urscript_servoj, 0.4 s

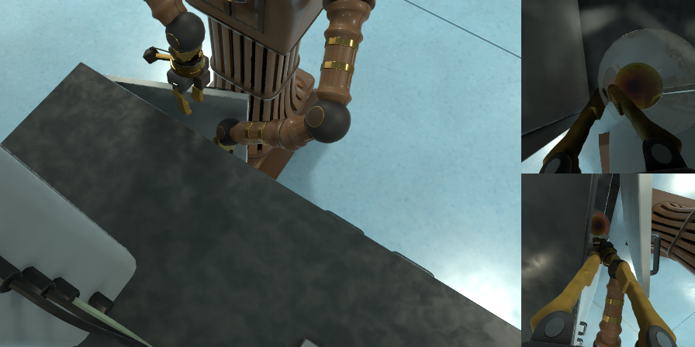R joints 127 -7 55 97 -59 -53 -6, 402 70 410, 12 1 -99, -99 2 -12, 28. L joints 71 27 55 94 14 51 -59, 486 130 110, 59 -8 -80, 5 -99 14, 2. Torso joints 271. Camera 769 454 1271, -33 -17 -93, -54 84 4
servoj([2.2173, -0.1186, 0.9683, 1.6852, -1.0225, -0.9213, -0.0976]) # right
rq_move(183) # right
servoj([1.2315, 0.4663, 0.9589, 1.6407, 0.2495, 0.8895, -1.0318]) # left
rq_move(250) # left
set_torso([0.271])

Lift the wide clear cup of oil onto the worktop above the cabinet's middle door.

servoj([2.2172, -0.1193, 0.9682, 1.6844, -1.0224, -0.9220, -0.0977]) # right
servoj([1.2443, 0.5504, 0.9237, 1.6961, 0.1730, 0.8257, -1.0470]) # left
rq_move(255) # left
